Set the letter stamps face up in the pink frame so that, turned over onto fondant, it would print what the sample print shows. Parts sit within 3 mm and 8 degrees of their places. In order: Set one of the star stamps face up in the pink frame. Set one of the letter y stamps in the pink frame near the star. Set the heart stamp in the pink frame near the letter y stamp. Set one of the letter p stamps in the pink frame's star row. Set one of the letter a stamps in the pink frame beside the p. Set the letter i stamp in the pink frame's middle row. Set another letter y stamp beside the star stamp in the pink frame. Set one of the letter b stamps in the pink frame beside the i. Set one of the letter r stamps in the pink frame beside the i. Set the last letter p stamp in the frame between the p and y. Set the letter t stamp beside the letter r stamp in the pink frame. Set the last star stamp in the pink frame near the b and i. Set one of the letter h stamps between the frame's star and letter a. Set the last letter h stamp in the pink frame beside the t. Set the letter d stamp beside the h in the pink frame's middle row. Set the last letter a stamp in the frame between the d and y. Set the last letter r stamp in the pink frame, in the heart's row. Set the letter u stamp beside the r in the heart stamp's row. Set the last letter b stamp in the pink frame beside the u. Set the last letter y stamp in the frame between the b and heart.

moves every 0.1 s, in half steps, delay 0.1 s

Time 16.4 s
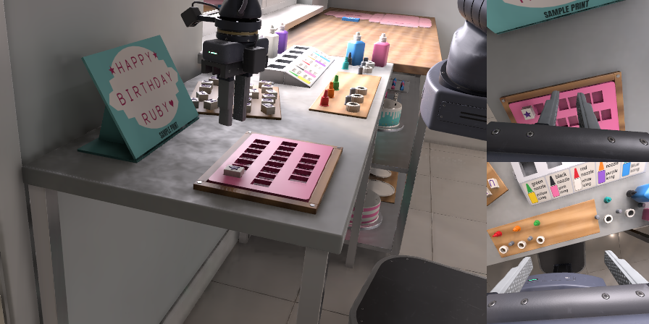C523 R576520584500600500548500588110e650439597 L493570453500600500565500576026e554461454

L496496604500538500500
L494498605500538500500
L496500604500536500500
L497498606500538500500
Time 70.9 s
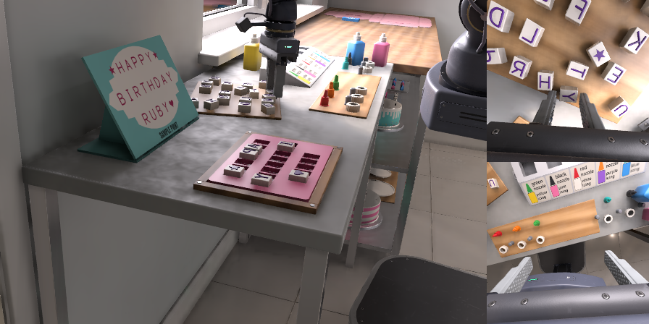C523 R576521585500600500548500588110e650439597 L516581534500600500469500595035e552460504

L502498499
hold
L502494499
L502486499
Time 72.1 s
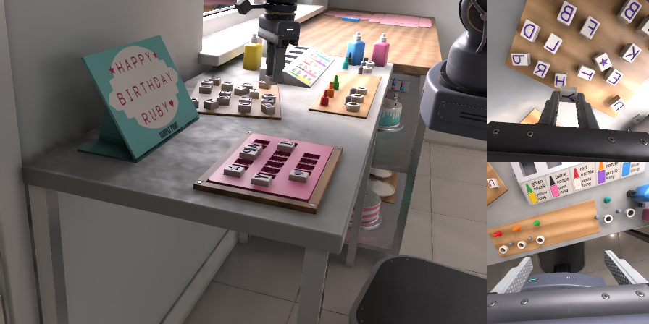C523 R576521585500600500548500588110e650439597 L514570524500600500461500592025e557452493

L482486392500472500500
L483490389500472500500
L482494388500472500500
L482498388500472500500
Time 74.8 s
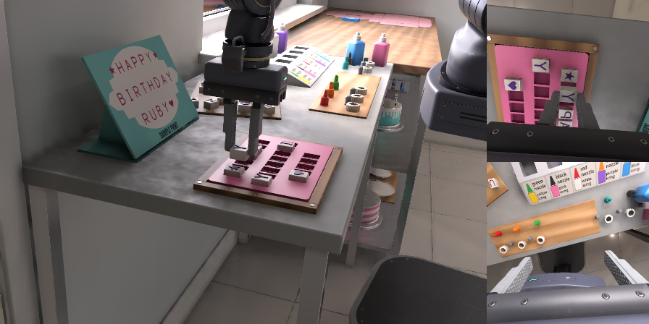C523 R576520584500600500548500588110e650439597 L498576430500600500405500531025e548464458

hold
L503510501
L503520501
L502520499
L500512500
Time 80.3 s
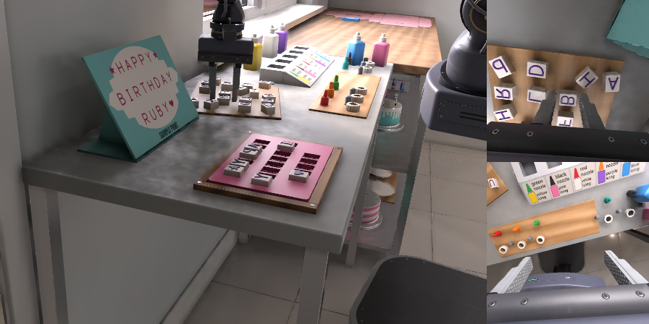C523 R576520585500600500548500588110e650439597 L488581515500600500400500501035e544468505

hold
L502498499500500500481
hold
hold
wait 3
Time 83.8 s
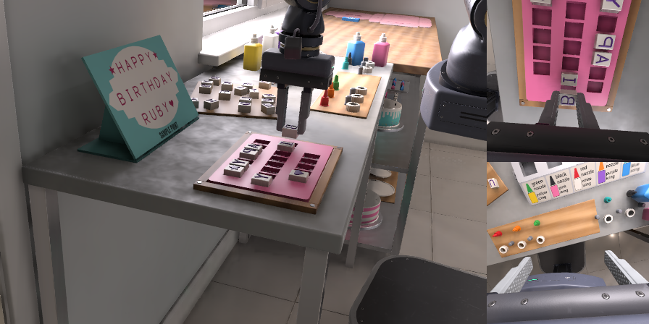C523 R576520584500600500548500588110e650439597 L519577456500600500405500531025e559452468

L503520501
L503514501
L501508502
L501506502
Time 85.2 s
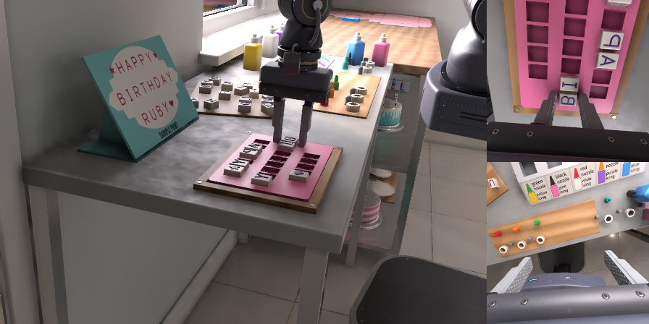C523 R576521584500600500548500588110e650439597 L519582457500600500405500531035e555455468

L503492501
L503480501
L501466506
L500456518500498500500
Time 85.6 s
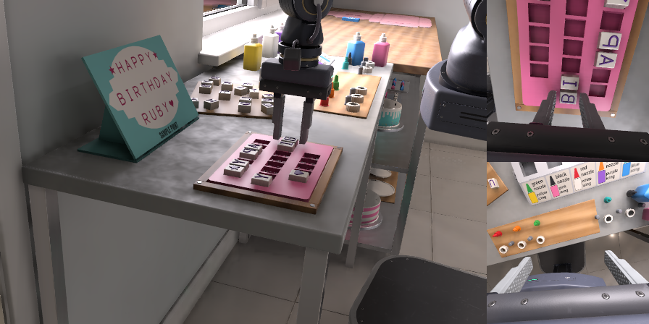C523 R576520584500600500548500588110e650439597 L519578457500600500405500531035e558452468

L497454538500494500500
L494462562500492500500
L493472585500490500500
L491486599500488500500
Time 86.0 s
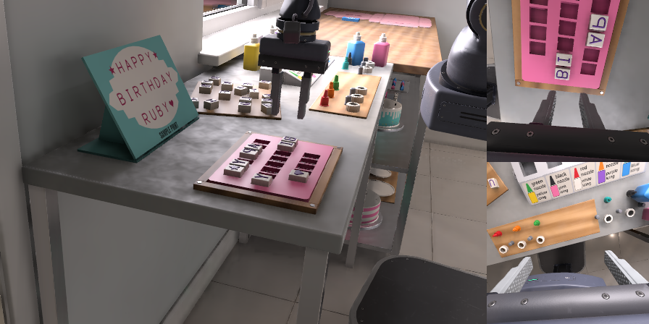C523 R576520584500600500548500588110e650439597 L517570469500600500403500526035e563448474

L490494607500486500500
L488498610500484500500e490504555
L489498612500486500500
L489500609500486500500
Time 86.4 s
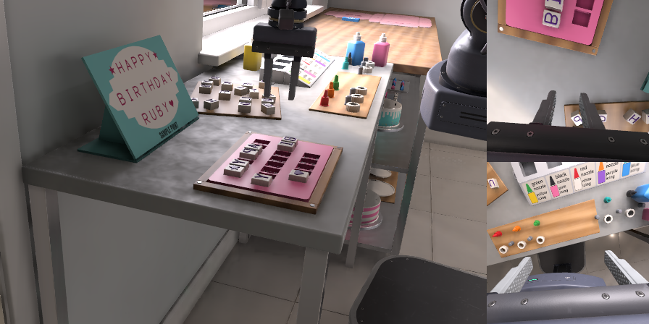C523 R576521585500600500548500588110e650439597 L514570492500600500401500516035e561449486

L490506602500486500500
L491514591501488502500
L492524572503490501500
L496532549
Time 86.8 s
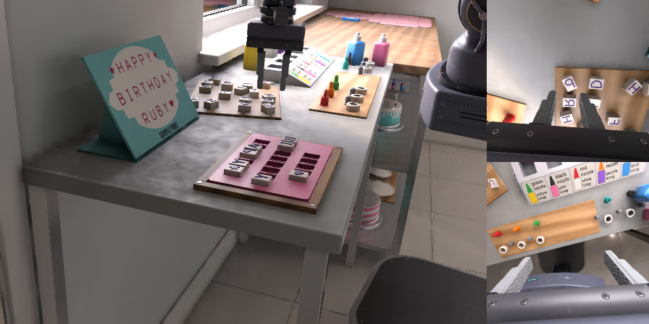C523 R576521585500600500548500588110e650439597 L512572509500600499400500508035e560451496

L500528525500498500500
L500514509
L501502502
hold
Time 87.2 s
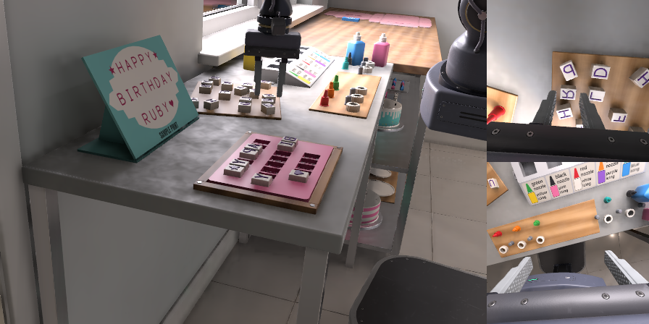C523 R576520585500600500548500588110e650439597 L512577514500600500400500506035e557455502

hold
L502510499500498500500
L502520499
L501520497
L499514498
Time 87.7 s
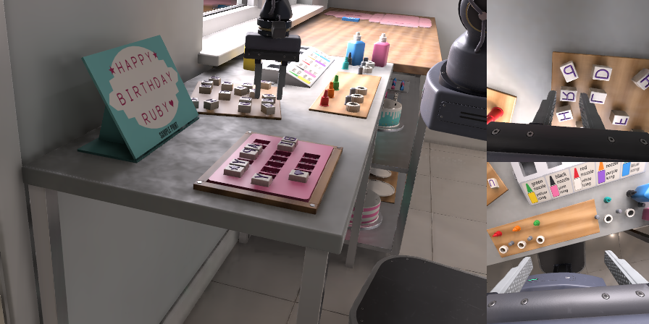C523 R576521585500600500548500588110e650439597 L512580514500600499400500505035e555457503

L502506499
L503504501
hold
hold
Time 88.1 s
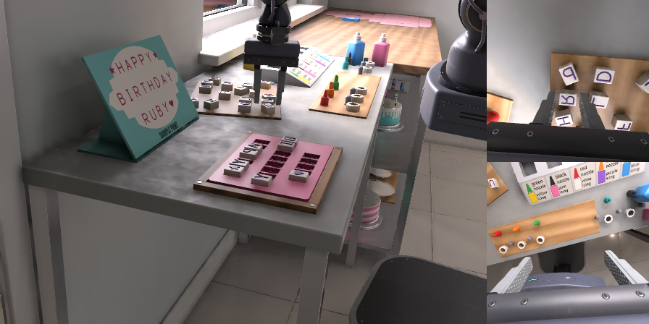C523 R576520585500600500548500588110e650439597 L512581514500600500400500505035e554457503

hold
L502498499501500502481
hold
L502498499500500500500
hold
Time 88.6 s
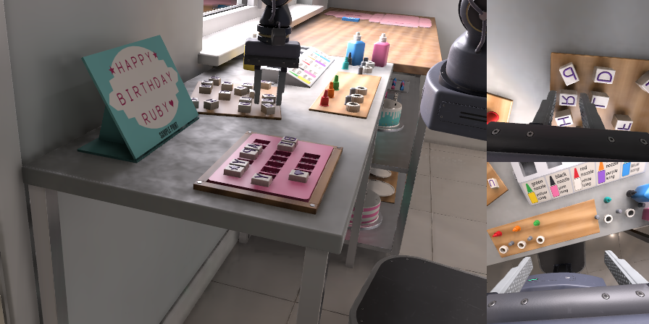C523 R576520585500600500548500588110e650439597 L512581514499600500400499505035e554457503

hold
hold
L500494500
L500486500
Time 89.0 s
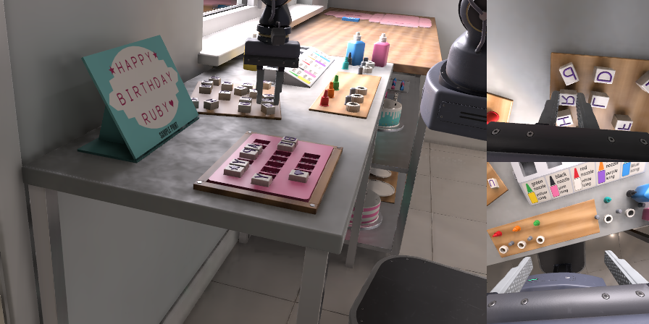C523 R576521585500600500548500588110e650439597 L512581514500600500400500505025e554457503

L502476499
L502468499
L503464494
L502462483500502500500
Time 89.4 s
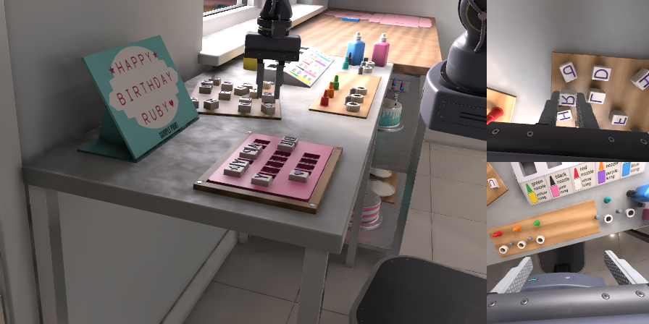C523 R576520585500600500548500588110e650439597 L512576514500600500400500505025e558454501

L503464462500504500500
L503468437500506500500
L506478416500510500500
L506486400500512500500
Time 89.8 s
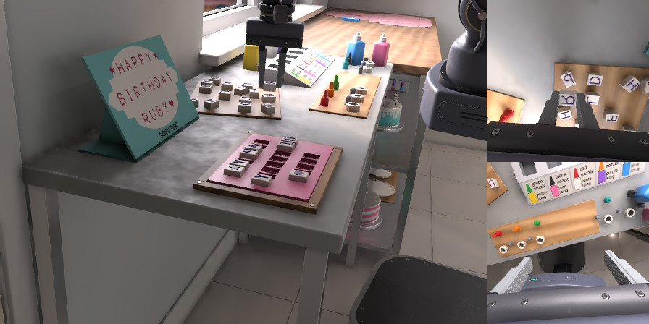C523 R576521585500600500548500588110e650439597 L512569505500600500400500509025e561449492

L507492393500512500500
L506496391500512500500
L507498388499512498500
L507498388499512498500
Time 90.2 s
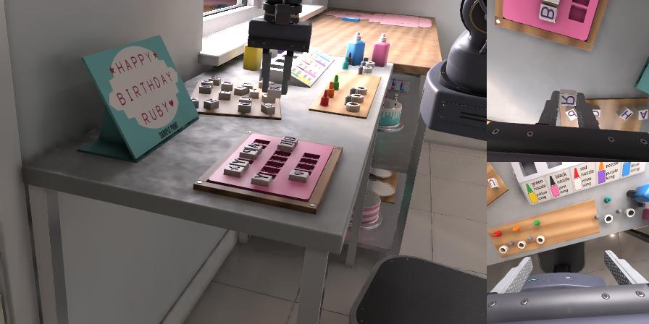C523 R576520585500600500548500588110e650439597 L513568482500600501402500517025e562448479

L506500391498512501500
L506504391498512501500
L506510395498512501500
L505516410500510500500
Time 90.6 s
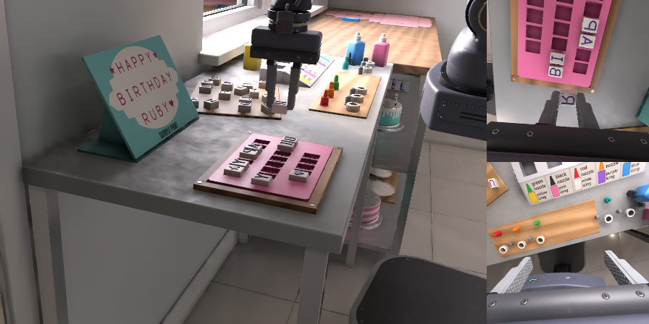C523 R576520584500600500548500588110e650439597 L514569459500600500403500526025e562449469

L503524428500508500500
L504530451
L505528475
L504516491
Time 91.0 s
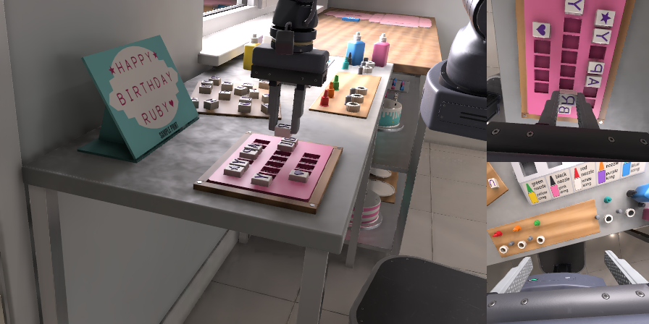C523 R576520584500600500548500588110e650439597 L515574446500600500405500531025e558454464

L502506499501502502500
hold
L503498501500500500500
hold
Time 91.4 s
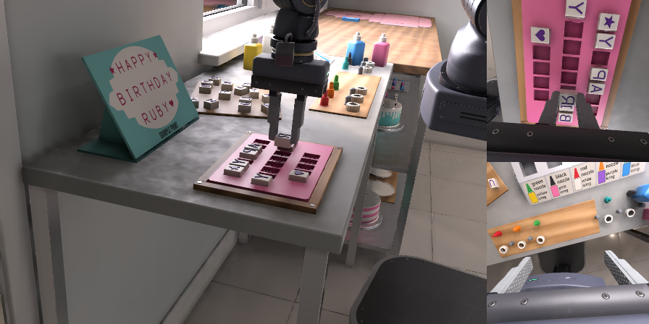C523 R576520584500600500548500588110e650439597 L515576445500600500405500531025e557454464

hold
L503508501
L503518501
L503520501
L502514499
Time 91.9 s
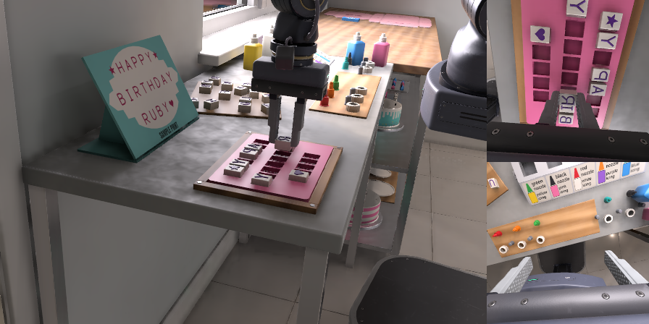C523 R576520584500600500548500588110e650439597 L515579445500600500405500531025e555456464

L502508499
L501506502
L501506502
L503506501
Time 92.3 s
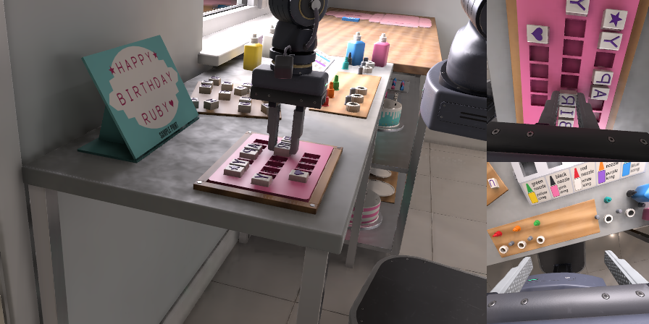C523 R576520584500600500548500588110e650439597 L515581445500600500405500531025e554457463

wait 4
L502500499500500500510
hold
hold
hold
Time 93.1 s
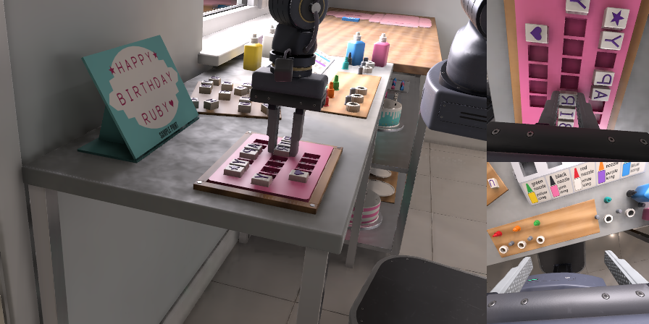C523 R576520584500600500548500588110e650439597 L515582445500600500405500531025e554457463

hold
hold
L501492502
L503480501
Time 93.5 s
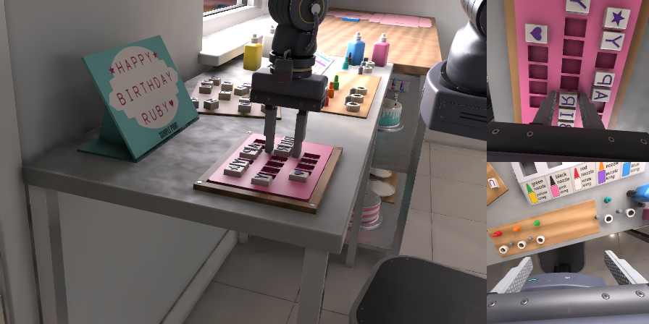C523 R576520584500600500548500588110e650439597 L515581445500600500405500531035e554457463

L501466506500502500500
L502456517500506500500
L500454538500516500500
L500460565500526500500
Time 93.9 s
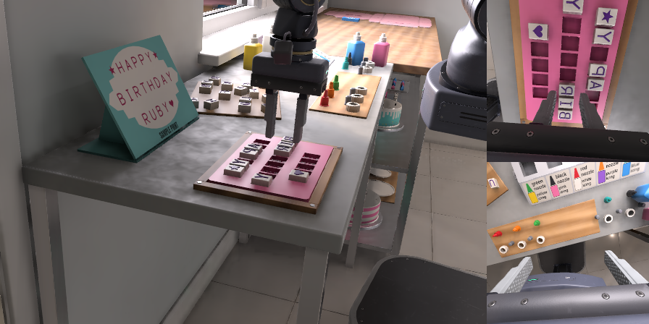C523 R576520584500600500548500588110e650439597 L515575447500600500406500534035e557454464

L498472587500534500500
L497484603500540500500
L496494613500542500500
L496498613500542500500
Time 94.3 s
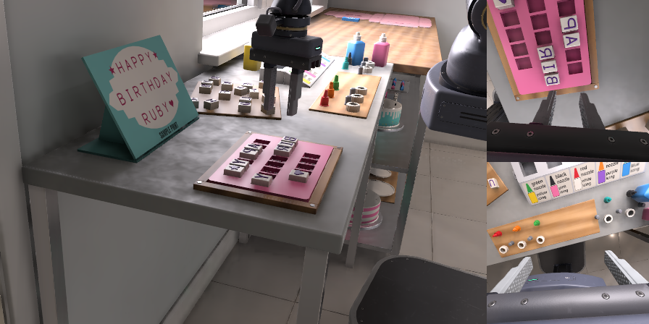C523 R576520585500600500548500588110e650439597 L514570469500600500420500560035e562449472

L496500613500544500500
L497500615500546500500
L497506606500540500500
L497514594501536502500
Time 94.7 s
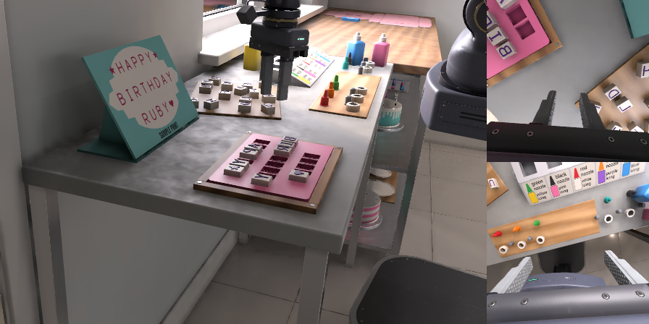C523 R576521585500600500548500588110e650439597 L513570490500600499440501580035e560450478

L497524576501530502500
L498532548500520500500
L500528527502510499500
L501514511
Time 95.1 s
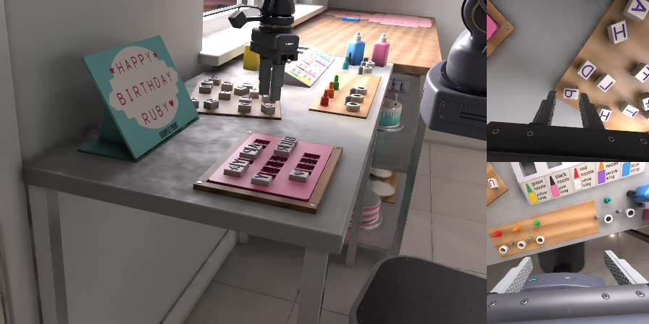C523 R576521585500600500548500588110e650439597 L512576505500600500457501590035e554454488

hold
hold
hold
L502510499
L502518499
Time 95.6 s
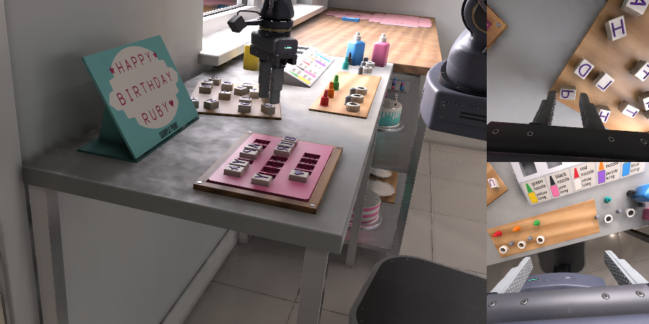C523 R576520585500600500548500588110e650439597 L512577505500600500457500590035e553455488

L502520499
L502514499
L502508499
hold
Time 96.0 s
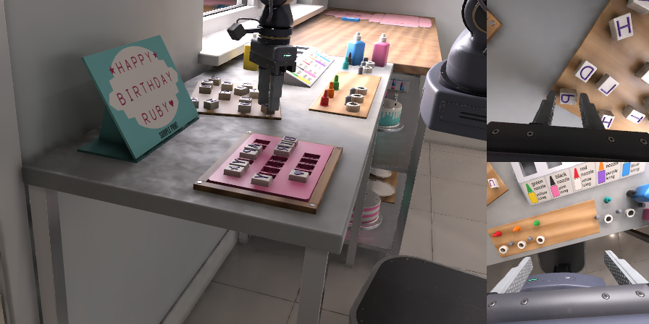C523 R576521585500600500548500588110e650439597 L512581505500600500457500590035e551457489

hold
hold
L500500500500500500481
hold
hold
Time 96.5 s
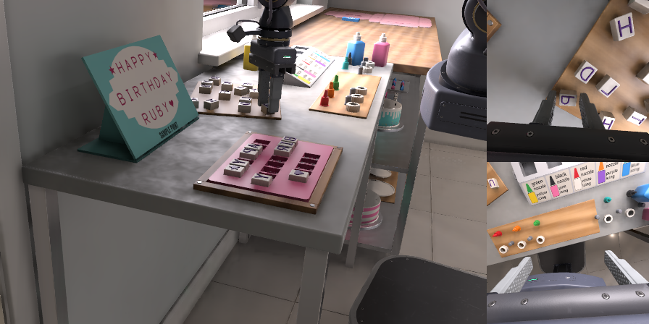C523 R576521585500600500548500588110e650439597 L511581505500600500457500590028e551457489

L503498501
hold
hold
L502494499
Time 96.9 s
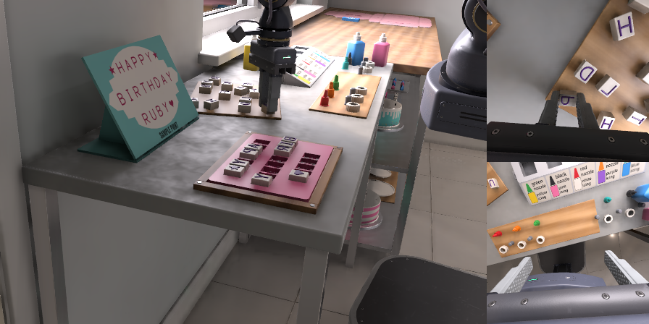C523 R576520585500600500548500588110e650439597 L512581505500600500457500590025e551457489

L502486499
L502476499
L502468499
L502464495498504501500
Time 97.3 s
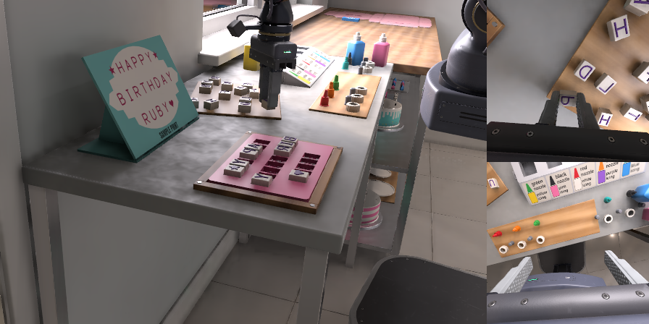C523 R576520585500600500548500588110e650439597 L512578505500600500457500590025e553455488

L500466487498512501500
L497470472500526500500
L494474454502544499500
L491478435500560500500
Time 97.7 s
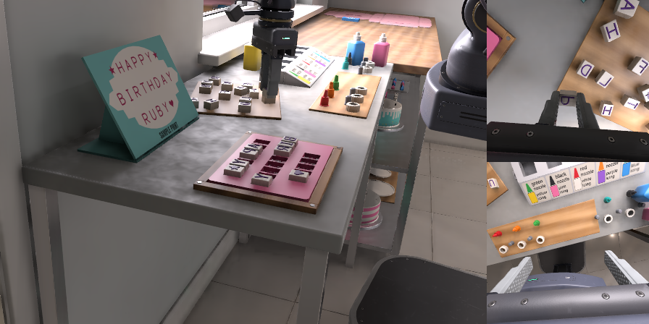C523 R576521585500600500548500588110e650439597 L511571501500600500469500595025e557452484

L487482423500572500500
L486486417500578500500
L488492416500578500500
L488496416498580501500
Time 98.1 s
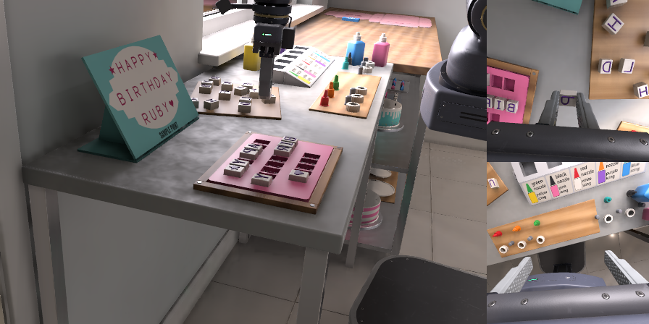C523 R576520585500600500548500588110e650439597 L508568482500600500528500596025e559452468

L487498419498580501500
L488498416498580501500
L488498416500580500500
L488498416500582500500
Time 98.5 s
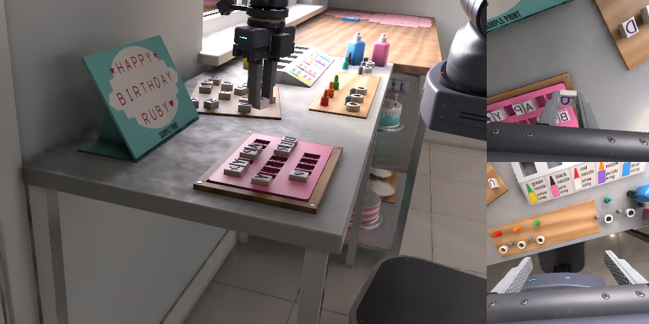C523 R576520584500600500548500588110e650439597 L505568465500600500576500565025e560454459

L486500417500580500500
L487504414498582501500
L488508416498580501500
L489512422500576500500
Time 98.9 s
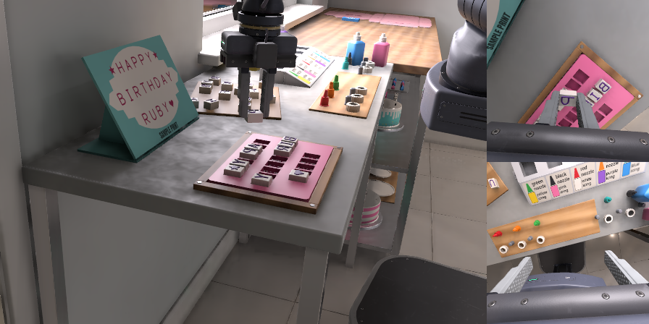C523 R576520584500600500548500588110e650439597 L502569449500600500598500519025e560457452

L489516431500568500500
L492522446500554500500
L495526464499536503500
L499522480499520503500
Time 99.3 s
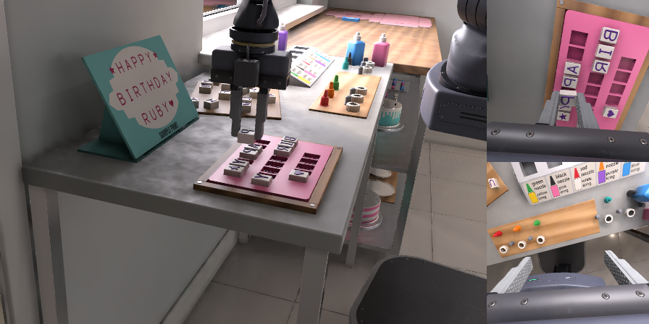C523 R576520584500600500548500588110e650439597 L499574435500600500596500473025e558463444

L501512493498510501500
L502504499
L503500501500500500500
L503498501
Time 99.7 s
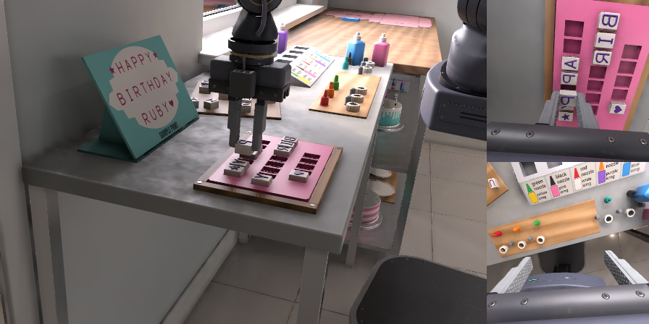C523 R576520584500600500548500588110e650439597 L499576434500600499595500469025e557465443

hold
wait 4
L504498503
hold
hold
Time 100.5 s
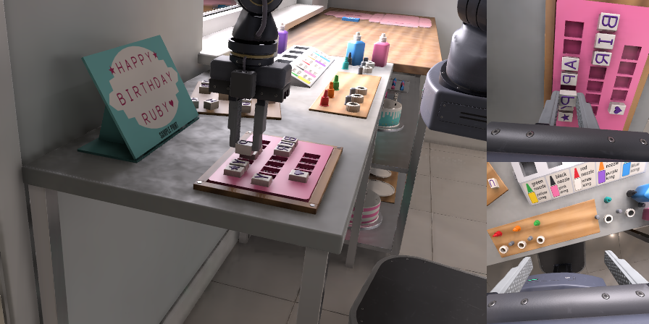C523 R576520584500600500548500588110e650439597 L499576434500600500595500469025e557464443

hold
L501508502
L501518502
L503520501
L502512499
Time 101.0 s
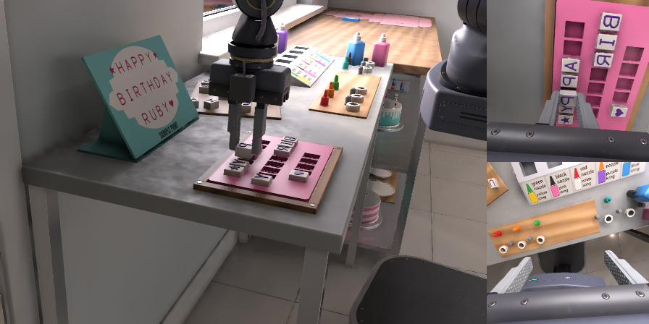C523 R576520584500600500548500588110e650439597 L499578434500600500595500469025e556466442

L503508501
L503508501
L503508501
L502506499
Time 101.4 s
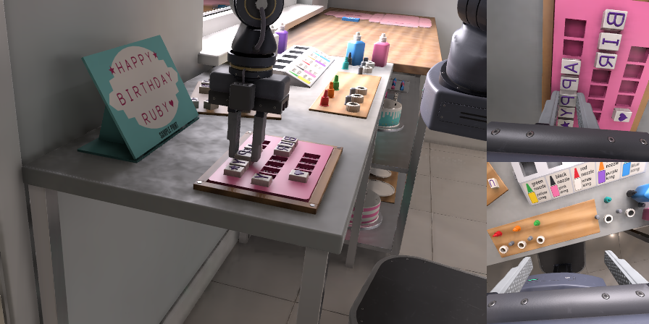C523 R576520584500600500548500588110e650439597 L499581434500600500595500469025e555467442

hold
hold
L503498501500500500510
hold
hold
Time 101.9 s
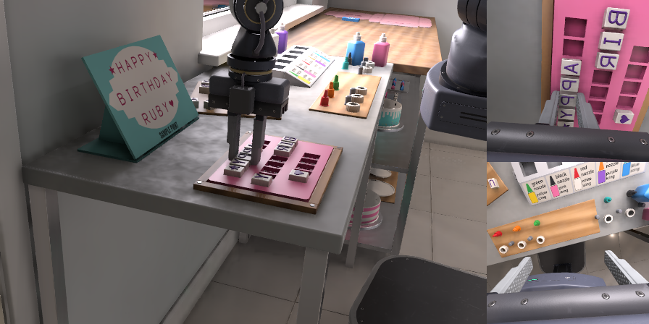C523 R576520584500600500548500588110e650439597 L499582434500600500595500469025e555468442

hold
L501496502
L501486502
L502474504
